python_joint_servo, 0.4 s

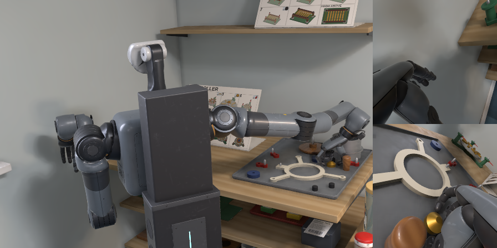R joints -32 75 39 47 109 -106 -116, 137 -741 805, 0 0 -100, 51 86 0, 28, tips 17 16 108, 27 77 109, 6 43 75, -13 40 67. L joints 8 -2 1 144 -3 -115 -1, 433 259 908, 0 0 -100, -100 0 0, 96, tips 17 13 122, 29 -106 123, 6 -107 125, -18 -107 121. Torso joints 556. Base. Camera -1263 365 1530, 91 -31 -29, -35 -94 -7
right.servo_j([-0.558, 1.301, 0.676, 0.812, 1.909, -1.847, -2.024])
right.gripper.move(0.028)
right.move_thumb(0.017, 0.016, 0.108)
right.move_index(0.027, 0.077, 0.109)
right.move_middle(0.006, 0.043, 0.075)
right.move_ring(-0.013, 0.040, 0.067)
left.servo_j([0.143, -0.040, 0.013, 2.509, -0.057, -1.999, -0.019])
left.gripper.move(0.096)
left.move_thumb(0.017, 0.013, 0.122)
left.move_index(0.029, -0.106, 0.123)
left.move_middle(0.006, -0.107, 0.125)
left.move_ring(-0.018, -0.107, 0.121)
torso.move(0.556)
base.move(0.000, 0.000, 0.000)

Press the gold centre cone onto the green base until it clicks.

right.servo_j([-0.540, 1.300, 0.662, 0.796, 1.901, -1.846, -2.032])
right.gripper.move(0.021)
right.move_thumb(0.017, 0.021, 0.108)
right.move_index(0.026, 0.072, 0.109)
left.servo_j([0.144, -0.040, 0.009, 2.509, -0.059, -2.000, -0.018])
